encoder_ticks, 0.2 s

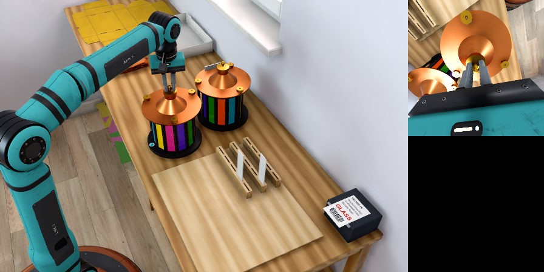R joints -22 -2 92 0 89 -44, 600 213 249, 0 0 -100, -91 41 0, 15. Camera 84 -806 1072, 39 62 -68, 83 -56 -3
1803,2030,3096,2050,3065,1542,15

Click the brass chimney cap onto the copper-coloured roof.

1803,2030,3104,2049,3058,1542,0
